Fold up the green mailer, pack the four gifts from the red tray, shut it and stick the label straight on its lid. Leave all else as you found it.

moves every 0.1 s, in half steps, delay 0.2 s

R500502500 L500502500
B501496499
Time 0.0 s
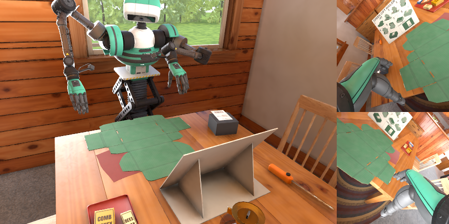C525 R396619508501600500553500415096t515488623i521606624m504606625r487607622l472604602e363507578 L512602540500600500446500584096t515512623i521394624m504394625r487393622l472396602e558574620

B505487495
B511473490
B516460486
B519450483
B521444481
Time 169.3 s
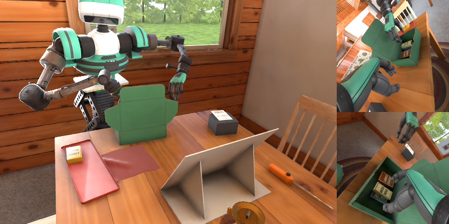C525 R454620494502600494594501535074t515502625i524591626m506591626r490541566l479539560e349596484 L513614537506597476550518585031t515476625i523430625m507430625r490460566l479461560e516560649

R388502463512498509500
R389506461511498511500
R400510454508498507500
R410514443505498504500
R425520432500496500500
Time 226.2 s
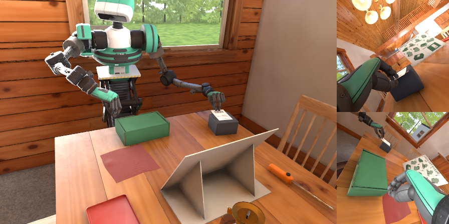C525 R443611477517598500598483502000t515542624i524552625m506550625r490541560l479540554e361573539 L572629535517562423486578560001t515463625i524448626m507447626r490460566l479461560e504621646

Li499506498r500500497
Li499505498r500500497l501499497
Lt502488496
Rt500503499 Lr499500497l500500498
Lr499500497l500500498
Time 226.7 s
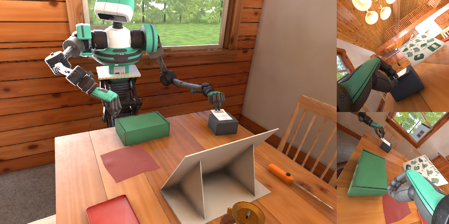C525 R443611476517598500598483502000t515542624i524552625m506550625r490541560l479540554e361573539 L572628535517562423486579560000t515462624i523449625m506447625r491460561l479460555e504621646

hold
Lr500499497l500499498
hold
hold
Lr500499499l500499498
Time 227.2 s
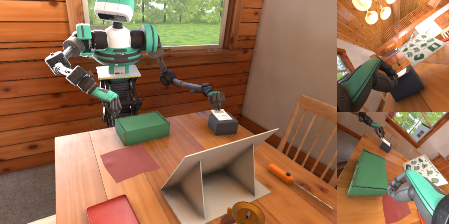C525 R443611476517598500598483502000t515542624i524552625m506550625r490541560l479540554e361573539 L572628535517562423486579560000t515462624i523449625m506447625r490459557l478459552e504621646

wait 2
Lr500499499
L500498500
L500484500
L500468500
L499454502
L498444506
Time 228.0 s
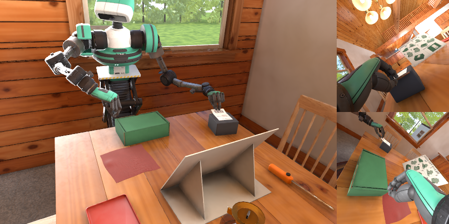C525 R444611476517598500598483502000t515542624i524552625m506550625r490541560l479540554e361573539 L572626535517562423486579560000t515461624i523449625m506449625r490458556l478458551e505621647

L498434512
L494426515
L485420518504502500500
L469426510515506501500
L444446490529512502500
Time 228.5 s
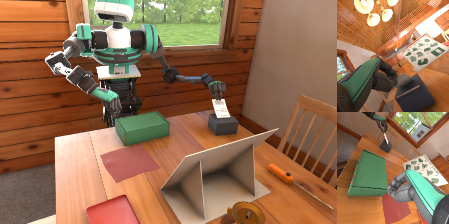C525 R444611476517598500598483502000t515542624i524552625m506550625r490541560l479540554e361573539 L571610537517562424486578561000t515460623i523449625m506449624r490458556l478458551e512617654

L426466470540516506500
L417478460545516506500e552462458
L413482459545512506500e544464444
L410486460537510505500
L408488461526506503500
